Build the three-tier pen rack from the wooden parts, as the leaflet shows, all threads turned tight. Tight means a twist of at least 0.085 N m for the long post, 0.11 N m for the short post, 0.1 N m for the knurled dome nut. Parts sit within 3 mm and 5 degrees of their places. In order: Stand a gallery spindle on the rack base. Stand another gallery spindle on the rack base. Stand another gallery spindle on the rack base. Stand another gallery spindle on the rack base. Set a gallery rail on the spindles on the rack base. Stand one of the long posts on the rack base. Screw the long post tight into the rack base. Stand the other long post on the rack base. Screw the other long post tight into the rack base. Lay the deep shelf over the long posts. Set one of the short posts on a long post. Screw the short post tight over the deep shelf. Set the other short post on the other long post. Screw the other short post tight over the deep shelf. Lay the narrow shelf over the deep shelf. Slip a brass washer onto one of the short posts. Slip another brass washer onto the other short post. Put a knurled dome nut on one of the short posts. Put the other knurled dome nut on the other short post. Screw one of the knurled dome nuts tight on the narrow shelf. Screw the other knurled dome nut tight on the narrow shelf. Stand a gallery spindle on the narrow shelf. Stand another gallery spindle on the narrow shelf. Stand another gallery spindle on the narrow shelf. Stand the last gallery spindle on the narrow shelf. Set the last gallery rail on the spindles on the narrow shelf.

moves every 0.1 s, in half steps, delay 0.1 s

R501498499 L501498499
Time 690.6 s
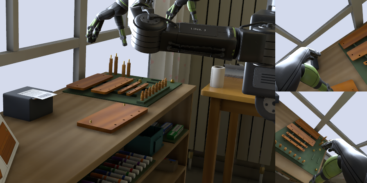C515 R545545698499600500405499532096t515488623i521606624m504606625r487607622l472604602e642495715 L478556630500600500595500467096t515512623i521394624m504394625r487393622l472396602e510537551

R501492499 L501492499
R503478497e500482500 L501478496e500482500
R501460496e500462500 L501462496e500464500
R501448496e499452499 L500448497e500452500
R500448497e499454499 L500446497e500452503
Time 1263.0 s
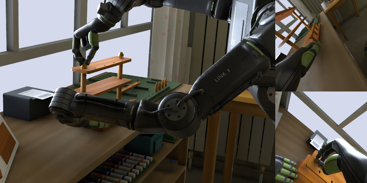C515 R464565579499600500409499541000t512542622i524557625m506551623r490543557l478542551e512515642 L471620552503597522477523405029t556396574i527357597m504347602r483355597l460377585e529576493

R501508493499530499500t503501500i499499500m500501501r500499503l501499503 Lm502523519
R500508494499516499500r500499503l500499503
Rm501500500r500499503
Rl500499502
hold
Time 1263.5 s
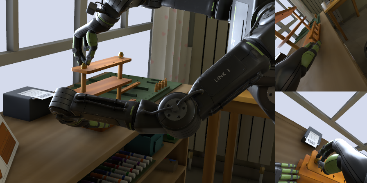C515 R464565579499600500415499553000t512541623i524559625m506552623r490541561l478540556e511516638 L471620552503597522477522405029t556396574i527357597m504347602r483355597l460377585e529576493

Rt501501500i499498499 Lm502523519
Rt499500500i500499500m500500501r500500499l500501499
R500508494499476499500t500498500i500501500m500502501
R499508496499436499500t500496500i500503500m500505501
R500510497500408497500t501489500i500509499m500515501r500500501l500499501e526506576
R500508497500398497500t502486501i500510499m500519502r500500502l500500502e532506579
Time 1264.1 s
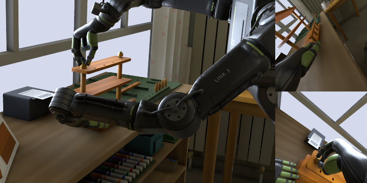C515 R464565579500600500404500527004t512538623i524562625m506551622r490541561l478540555e514516647 L471620552503597522477523405029t556396574i527357596m504347602r483355597l460377585e529576493

R500504497499398499500t503486501i500509499m500521503e533510572 Lm502522519
R500502497497400500500t502494501i500502500m501514503r500500502l501500502
R500498500497420500500t501499501i500498501m501501501r500500502l500500502 Li500499500
R500496503497458503500t500502501m500496501
Rm500495500r500500502l500500501 Li500500501
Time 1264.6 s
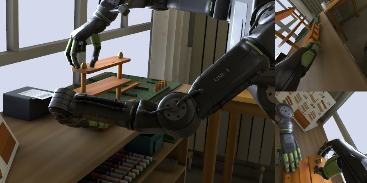C515 R464566578500600500414500449030t515525624i524569625m506571625r490541564l478540558e520519660 L471620552503597522477522405030t556396574i527356596m505346601r483355597l460377585e529576493

Rt500501500 Li500501501m501524520
Rl501499501
Li500502502
R501502501501500499500 Li500500499m501524520
Rt500505500i500495500m500495500 Li500501500
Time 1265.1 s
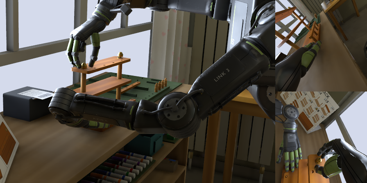C515 R464566579499600500415499447026t515526624i524568625m506568625r490541565l479539559e520519660 L471620552503597522477522405030t556396574i527356597m505346602r483355597l460377585e529576493

hold
Ri500495500m500495500 Li500500501
Rt500504500i500495500m500495500 Li500501501
Rt500504500i500495500m500495500 Li500500501
Rt500504500i500494500m500495500
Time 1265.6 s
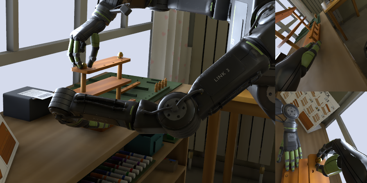C515 R464566579500600500415500447014t515532624i524562626m506561625r490541565l479539560e520519660 L471620552503597522477523405030t556396574i527357597m504346602r483355597l460377585e529576493

Rt500504500i499500500m500499500
Rt500504499i499496499m500497499 Li501500500
Rt502515495i498491497m499492496r500500498l500500498 Li500501500
Rt503525489i497485494m499487493r500500497 Lm501524520
R501500501t504528487i497484493m499485492l501500497
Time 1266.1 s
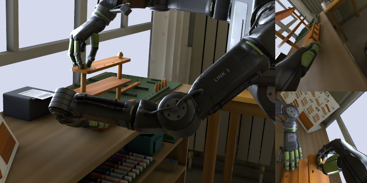C515 R464566579500600500415500447008t515536624i524559626m506559625r490541563l479539558e520519660 L471620552503597522477523405030t556396574i527357596m504346602r483355597l460377585e529576493

Ri497483494m500485493r500500497 Li500501501
Ri497484494r499500497l501501497 Lm501525521
Li500499500
Rt503527488m498484492r500500497l500500498 Li500500501
R503500500499506499500l500500498
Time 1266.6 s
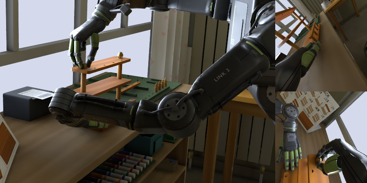C515 R464566579500600500415500447007t515536624i524559626m505558626r490541560l479540554e520519660 L471620552503597522477523405030t556396574i527356597m504346602r483355597l460377585e529576493

R503498500500522500500t502524490i497485494m499486493r500501497l500500498 Li500501501
R501498501500534500500l500501498
R500498500500538500500t505526488i497484493m501486492 Li500500499m502525520
R501498499500538500500t505524490i496486495m500486493r500501498l500501499e490488482 Li500501500
R501498499500538500500t506525489m499485492l500501499 Li500501500
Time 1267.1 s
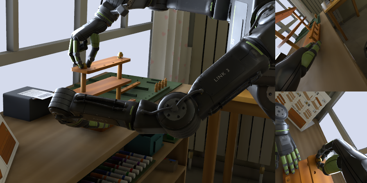C515 R464566579500600500404500472007t512537624i526558625m507559626r490542557l478541552e518518657 L471620552503597523477523405030t556396574i527357596m504347602r483355597l460377585e529576493

R501498499500538500500t507527488i495486494m498483491r500501499 Li500500501
R503498500501538499500t508527488r499501499l500501499
R501498501501530499500t510526489i496485494m499484492
R501498501500516500500t511523490i497485494m501487493
Rt511521492i497486495m502492496
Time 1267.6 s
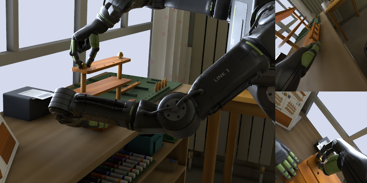C515 R464566579500600500400500500004t510537623i524559626m505555624r490543555l478542551e516517652 L471620552503597523477523405030t556396574i527356597m505347602r483355597l460377585e529576493

R501498499t511524490i496484494m501491496
Rt511526488i496483493m500490495 Li500500499m501524519
R501498496501506499500
R501498496501522499500i496482492
R501498496500534500500t511526488
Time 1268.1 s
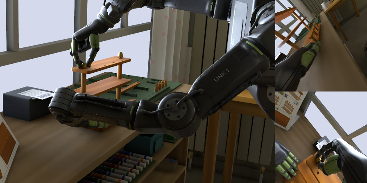C515 R464566579500600500400500507003t511538623i526559626m505554624r489543555l478542551e515517650 L471620552503597523477523405029t556396574i527357596m505347602r483355597l460377585e529576493

R500498494500538500500e486494463 Li500500501
R500498494500530500500 Li500500501m501523519
R501498496500516500500t514526488i494482492
hold
hold
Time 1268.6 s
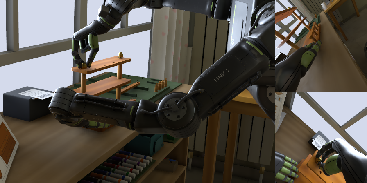C515 R464567579500600500404500527003t509538623i525559625m505554624r489543555l478542551e513516645 L471620552503597522477523405030t556396574i527356597m504347602r483355597l460377585e529576493

Rt513521491i496485494m500493496
R500496497500492500500t505508498i499494498m500498499
R500498497501454499500t500499500i501501500m500501500
R500498497500414497500t500497500i500503500m500503500e527506563
R500498497499398499500t500496500i500505500m500505500
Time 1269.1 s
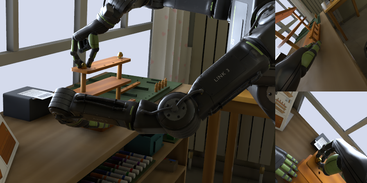C515 R464566579501600501400501495007t510535623i525561626m505555624r489543555l478542551e516517652 L471620552503597522477523405030t556396574i527356597m504347602r483355597l460377585e529576493

R501498499497402500500t502491500i500509499m501512500r500499502l500499501e529504553
R500498500499428501500t504491500i499509499m501514501r500498506l501498505
R500498500499468501500t504494501i499506500m502512501r500499505l501498504
Ri499500500m501503501r500499507l501498506 Lm501523519
R500498500500500500500t502500501i499498501m501498501
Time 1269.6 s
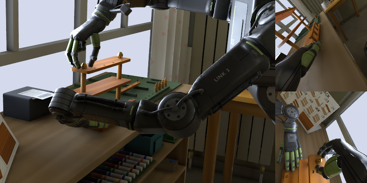C515 R464566578500600500415500447029t514526624i524570625m506571625r490541561l478540555e520518660 L471620552503597522477523405030t556396574i527356597m504347602r483355597l460377585e529576493

Rr500499505l501500504
Rt501500500i500499500r500500502l500500502 Li500501500
hold
R500500503t500501500i500498500m500498500r500500501
Rt500504500i500495500m500494500
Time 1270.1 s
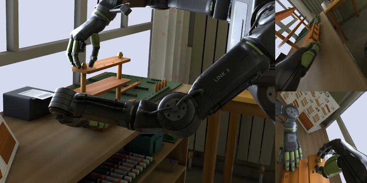C515 R464566579500600500415500447025t515527624i524567625m507566626r490540566l478539559e520518660 L471620552503597522477523405029t556396574i527357596m504347602r483355597l460377585e529576493

Lm501522520
Rt500504500i500495500m500494500l501500500
Rt500504500i500495500m500494500 Li500499500m501523520
Rt500504500i500495500m500494500 Lm501524520
Rt500504500i500494500m500497500 Li500500501m501525521
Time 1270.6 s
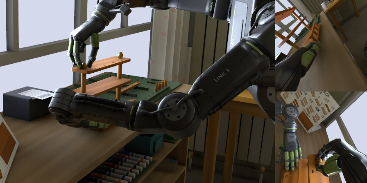C515 R463566579500600500415500447012t515532624i524560626m507559626r490540566l479539559e520518660 L471620552503597522477523405030t556396574i527356596m504346602r483355597l460377585e529576493

R501500501t500501500i500499500 Lm501525520
Rt501511496i499494497m499493496r500500498l500500499 Li500500499m501524519
Rt502522491i497489495m499488493r500500497l500500497 Li500499498
Rt503528488i497485494m499485492l501500497 Lm501523519
Rr500500497 Li500499499
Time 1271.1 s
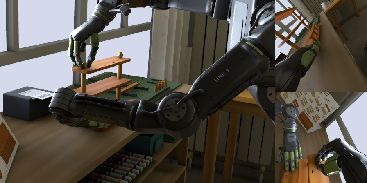C515 R463566579500600500415500447008t515535624i524559625m507558625r490540564l479539557e520518660 L471620552503597523477523405030t556396574i527357597m504347602r483355597l460377585e529576493

Rr500500497l501501497
hold
Rr500500497 Li500499498
Rr500501497l500500498 Li500498498
R501498499500510500500
R501498499500524500500 Li500499498
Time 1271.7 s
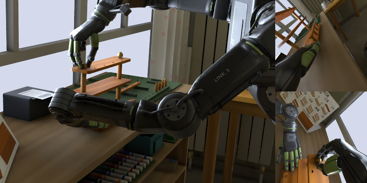C515 R463566579500600500415500448008t516535624i525559625m507558625r490540559l479540553e520518660 L471620552503597522477523405030t556396574i527355596m504347602r483355597l460377585e529576493

R501498499500534500500r500501498l500501498e493490487 Li500501500
R503498500500538500500 Li500502502
R503498500500538500500
R503498500501538499500t506526489m497484492r500501499l500501499
R501498501501538499500
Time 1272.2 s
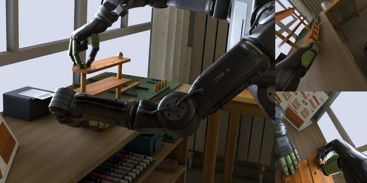C515 R464566579499600500403499477007t512536623i525557625m508559626r490541557l478541551e517516655 L471620552503597522477523405030t556396574i527356596m504346602r483355597l460377585e529576493

R501498501500538500500e488488475
R500498503500528500500t510525489r499501499
Ri496486494m502489494
R500498500
Rt511524489i495484493m502493496
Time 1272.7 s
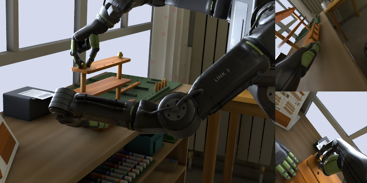C515 R464567579500600500400500500003t511537623i525558625m504552623r490543556l478542551e516514652 L471620552503597522477523405030t556396574i527356596m504346602r483355597l460377585e529576493

hold
R500498497500510500500
R501498496500526500500
R503498494500534500500t510525489m500494497 Lm502523519
R501498493500538500500
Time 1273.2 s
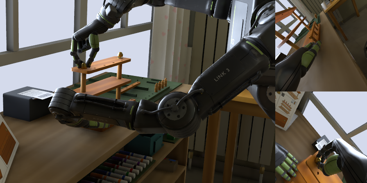C515 R464567579500600500401500515004t512537623i523559625m506552624r489543556l478542551e514514648 L471620552503597522477523405030t556396574i527356596m504346602r483355597l460377585e529576493

R500498494500528500500
R501498493500514500500
hold
Rt512525488i497482492
hold
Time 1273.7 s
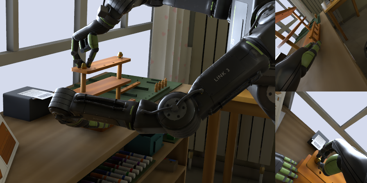C515 R464567579500600500404500528004t511537623i524559625m506552624r489543556l478542551e513514645 L471620552503597522477523405030t556396574i527356596m505347602r483355597l460377585e529576493

Rt509518493i498487495m500495498
R500496494t503505499i499497499m500499500
R500496494499488499500t500499500i499502500m500501500 Lm501523520
R500498494499448499500t500497500i500504500m500504500e516498538
R500498494499410499500t500495500i500506500m500507500r500500501
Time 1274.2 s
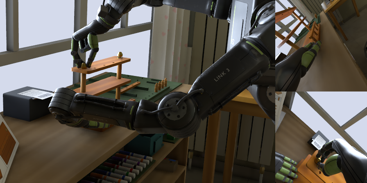C515 R463567579500600500401500513008t511534623i524561625m506554624r489543556l478542551e514514648 L471620552503597522477523405030t556396574i527356596m504346602r483355597l460377585e529576493

R503498497499398499500t502491501i500510500m500514501r500498503l500499501 Lm501523520
R503498497497402500500t503493501i499508500m500516501r500498506l501498505e527506552 Lm501523519
R500498500499432501500i499502500m500512501r500499504l500498504 Lm501522519
R499498501t502499500i500499500m500503500l501499506
Rm500498500r500500502 Lm501523519
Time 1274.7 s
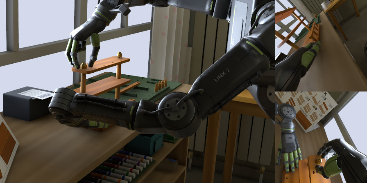C515 R464566578500600500415500447029t514526624i523568625m506571625r490541561l478539555e520516659 L471620552503597522477523405030t556396574i527356596m504346602r483355597l460377585e529576493

R501498501500500500500i500499500m500496500l501500504 Lm501523519
R501498501r500500502
Rr500500502
Rr500500502
R500500503t501501500i500498500m500498500r500499503
R501500504t501504500i500495500m500496500
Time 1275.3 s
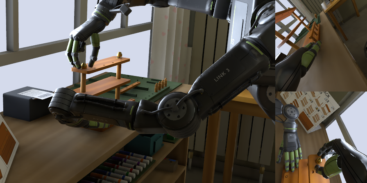C515 R464566578500600500415500447026t514526624i523568625m506567625r490541565l479539559e520516660 L471620552503597522477523405030t556396574i527356596m504347602r483355597l460377585e529576493

Rm500496500 Lm502523519
Ri500495500m500496500
Rt500503500i500495500m500496500
Rt500503500i500499500m500496500
Rm500496500
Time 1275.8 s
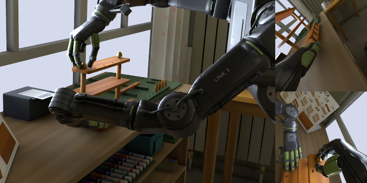C515 R464566579500600500415500447016t515531624i524562626m506561625r490540566l479539559e520516660 L471620552503597522477523405030t556396574i527356596m504347602r483355597l460377585e529576493

Rt500503500m500496500
Rt499503500m500495500
Rt499503501m500501500
Rt500501499i500498499m500499499
Rt501512496i499492498m500493497r500501498l500500499 Lm501523518
Rt503522491i498487496m499487494r500500497l500500497
Rt502518493i498489497m500489495l501500497
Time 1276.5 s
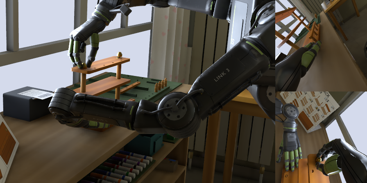C515 R464566579500600500415500447009t515535624i524561625m506557625r490540565l478539558e520516660 L471620552503597522477523405030t556396574i527356596m504347601r483355597l460377585e529576493

Rt502519493r500500497 Lm501524519
Rr500500497l501501498
Ri498489496m499490495l500500498 Lm501524520
Rt502522491i498488495m499489494r500500497l500500498
Rt502523490i498487495m499488494l500500498 Lm501525520
Rt501518493i498490497m500491496r500501497l500501498 Lm501524520
R501498499499510499500r500501497l500501498
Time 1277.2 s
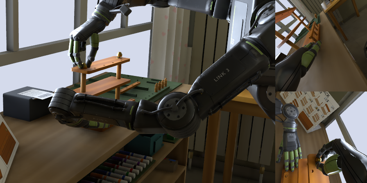C515 R464566579500600500415500447008t516536624i524560625m506557625r490540559l478540553e520516660 L471620552503597522477523405030t556396574i527356596m504347602r483355597l460377585e529576493

R501498499499526499500l500501498
R503498497500536500500t501519493i498489496m499490495r500501498
R503498497501538501500t502522491i498488495m499488494l500501499
R501498499500538500500t504524490i497487495m499486493r500501499e490486479
R501498499500538500500t505520492i497490497m500488494r500502499 Lm502524521
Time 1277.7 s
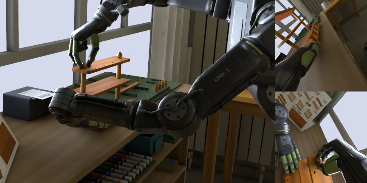C515 R464566579500600500404500471007t513536623i525559625m506558625r490541557l478542551e518514656 L471620552503597522477523405030t556396574i527356596m504347601r483355597l460377585e529576493

R501498499500538500500t506519493i497492497
R501498499500536500500t507522491i498490496m499487493
R501498499501526499500t509525489i498488495m498485492 Lm502524520
R501498499501512499500t510527488i498487495m498484492 Lm501524520
Rm500487493
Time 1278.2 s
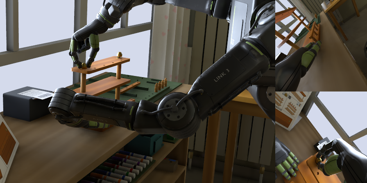C515 R464567579500600500400500500004t512537623i525560625m504553623r490543556l478542551e516513651 L471620552503597522477523405030t556396574i527356596m505346602r483355597l460377585e529576493

Ri496485494m501494497 Lm501523519
Ri496484494m502499500
Ri496482493m501503503
Rt507518493i497487495m500502501
Rt501505499i499496499m500501500
R499498496500490500500t499499500i499501500
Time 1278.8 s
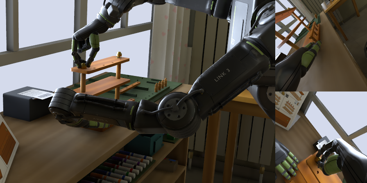C515 R464566579500600500400500500001t513538623i525561626m505546620r490543556l478542551e516513651 L471620552503597523477523405030t556396574i527356597m504347602r483355597l460377585e529576493

R499498496500464500500t500497500i500503500m500504500
R501500496499438499500t500495500i500505500m500508501
R503500497499424499500t501491500i500508499m500518504r500499502l500500503e520510539
R501500496497428500500t502492501i499508500m500523507r500498506l501498505 Lm502523518
R500500494499456501500m501527508r500498505l501497505
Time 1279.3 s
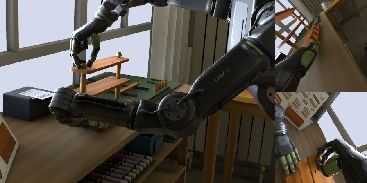C515 R464566579500600501409501458014t513530623i525568625m505552619r490542557l478542552e520515659 L471620552503597523477523405030t556396574i527356597m504347602r483355597l460377585e529576493

Ri499498500m501526507r500497504l501498504
R500500497500496500500m501507502r500498503l500500503
Ri500496500m501496500r500499503l500500502
Rm501493500l500500502
Rm500493499r500500502 Lm501524519
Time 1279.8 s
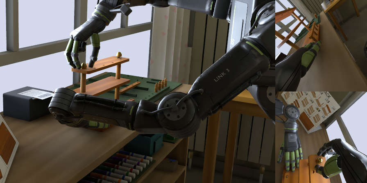C515 R464566578500600500416500446028t514527624i524568625m506572626r490539564l478539558e520515659 L471620552503597522477523405030t556396574i527356596m505347602r483355597l460377585e529576493

R501498501m500495500r500501502
R501498501t501504500i500495500m500494500 Lm501524520
Rm500495500 Lm501523519
Rt500504500i500495500m500495500 Lm502523520
Rt500504500i500495500m500495500 Lm502524520
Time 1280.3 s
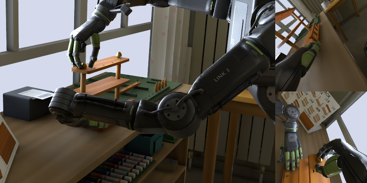C515 R464566578500600500416500446018t515530624i524563625m507563625r490540566l478539559e520515660 L471620552503597522477522405030t556396574i527356596m504347602r483355597l460377585e529576493

Ri500495500m500499500
Rt500504500i500494500m500500499
Rt500504500i500500499
Rt500504500 Lm501524520
Rt500505498i499494498m500496499
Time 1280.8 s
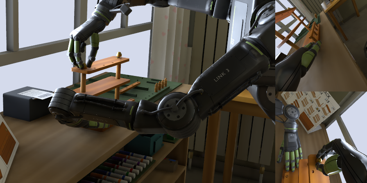C515 R464566578500600500416500446012t515535624i524561625m507563625r490540566l478539559e520515660 L471620552503597522477523405030t556396574i527356596m505346602r483355597l460377585e529576493

Rt502515495i498487497m499491497r500500498l501500498
Rt502518493i497485496m499489496r500500497
Rt502519492i497486495m499489495l501500497 Li500501501
Rt502522490i497485494r500500497
R501498501500498500500t503525489i497484494m500488495r500500497l500500498
